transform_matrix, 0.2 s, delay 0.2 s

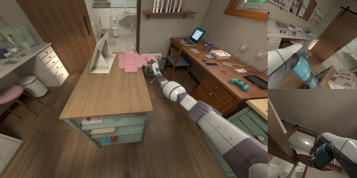R 1058 -261 15, 94 28 -22, 23 0 97, 14, tips 21 38 153, 30 72 155, 6 73 154. L 504 620 400, 73 -51 -44, -50 -85 16, 119, tips 21 13 152, 30 -130 154, 6 -130 154. Base. Head -6 46. Camera 219 -8 523, 69 -7 -72, -11 -99 0
right matrix: -0.271 0.226 0.936 1.058 0.961 0.003 0.278 -0.261 0.060 0.974 -0.217 0.015; gripper: 0.014; thumb: 0.021 0.038 0.153; index: 0.030 0.072 0.155; middle: 0.006 0.073 0.154
left matrix: 0.461 -0.497 0.735 0.504 -0.099 -0.852 -0.514 0.620 0.882 0.164 -0.443 0.400; gripper: 0.119; thumb: 0.021 0.013 0.152; index: 0.030 -0.130 0.154; middle: 0.006 -0.130 0.154
base: 0.000 0.000 0.000
head: -0.105 0.803

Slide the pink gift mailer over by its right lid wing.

right matrix: -0.271 0.225 0.936 1.058 0.961 0.003 0.277 -0.261 0.060 0.974 -0.217 0.015; gripper: 0.009; thumb: 0.021 0.035 0.153; index: 0.030 0.064 0.155; middle: 0.006 0.065 0.154
left matrix: 0.461 -0.497 0.735 0.504 -0.099 -0.852 -0.514 0.620 0.882 0.164 -0.442 0.401
head: -0.107 0.803
